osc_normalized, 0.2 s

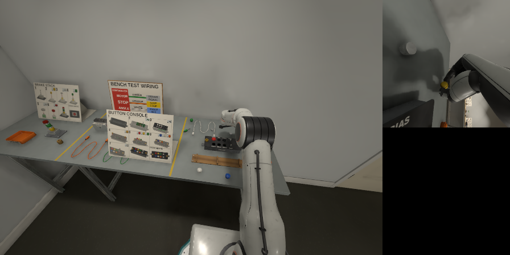R 734 -176 889, -37 -58 -73, 81 -58 5, 8, tips 22 46 176, 22 90 177, 9 61 101, -14 57 91, -30 56 81. Base. Head 8 41. Camera 27 168 1578, 75 11 -66, 14 -99 0

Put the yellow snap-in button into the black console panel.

[-0.016, 0.083, 0.164, 0.048, -0.091, 0.130, 1.00, 0.000, 0.000, 0.000, 0.000, 0.000, 0.000, 0.001, 0.003, -0.025, 0.001, -0.001, -0.022, 0.002, 0.007, -0.021, 0.000, 0.000, 0.000, 0.000, 0.000]
